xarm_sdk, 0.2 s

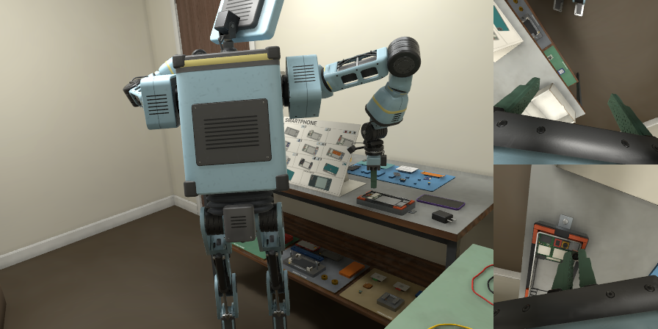R 51 -501 61, 1 0 -100, 96 -27 1, 10. L 400 163 365, 0 0 -100, 0 100 0, 110. Base. Camera -1405 -126 613, 96 7 -29, 4 -100 -9
right.set_servo_cartesian([51.4, -500.6, 60.8, 179.2, -0.1, 74.1])
right.set_gripper_position(79)
left.set_servo_cartesian([400.1, 163.3, 364.8, -179.8, 0.0, -180.0])
left.set_gripper_position(850)
base.move(0.0, 0.0, 0.0)

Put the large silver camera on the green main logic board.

right.set_servo_cartesian([50.1, -496.4, 56.8, 179.7, -0.3, 74.7])
right.set_gripper_position(62)
left.set_servo_cartesian([400.3, 163.1, 364.1, -179.9, -0.1, -180.0])
